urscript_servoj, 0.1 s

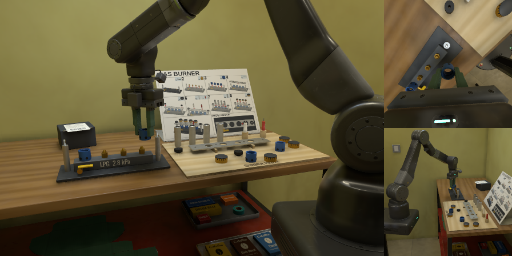R joints -58 41 77 0 63 89, 399 425 118, 0 -1 -100, -50 -86 1, 31. Torso joints 435. Base. Camera -409 337 325, 97 -6 -24, -6 -100 -1
servoj([-1.0192, 0.7122, 1.3414, -0.0034, 1.0915, 1.5492])
rq_move(183)
set_torso([0.435])
set_base([0.000, 0.000, 0.0000])

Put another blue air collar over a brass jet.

servoj([-1.0566, 0.7653, 1.1873, -0.0003, 1.1898, 1.5846])
rq_move(255)
set_base([0.000, 0.000, -0.0001])
